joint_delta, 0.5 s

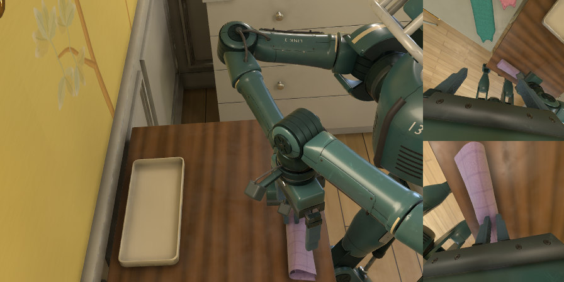R joints 103 25 -112 123 -89 70 27, 327 -60 54, 0 0 -100, 93 -36 0, 13. L joints 125 34 -97 101 -59 97 -112, 400 116 300, 0 0 -100, 0 -100 0, 110. Torso joints 353. Base. Camera 673 676 1103, -17 -70 -69, -94 33 -10

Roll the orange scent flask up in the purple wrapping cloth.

R523486519532528507538512 B500500500
